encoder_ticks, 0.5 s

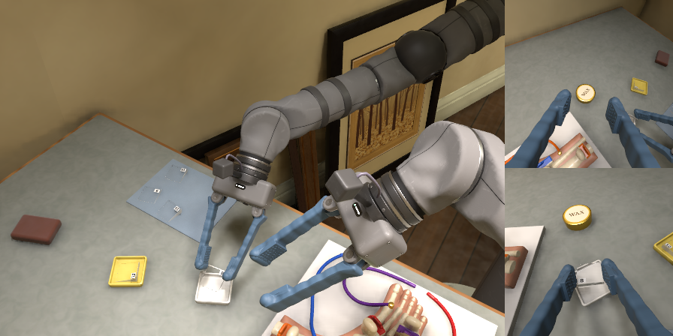R joints 58 -12 -38 32 -132 55 -64, 735 185 57, 35 71 -61, 90 -44 0, 35. L joints 79 60 -80 116 62 -86 -83, 654 321 239, 77 13 -62, 17 -99 0, 50. Camera 681 645 753, -1 -71 -71, -100 2 0
2710,1910,1619,2416,551,2675,1315,35,2947,2731,1136,3367,2757,1066,1100,50

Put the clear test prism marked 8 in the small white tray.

2722,1885,1643,2325,594,2639,1243,25,2947,2731,1136,3367,2757,1067,1100,50
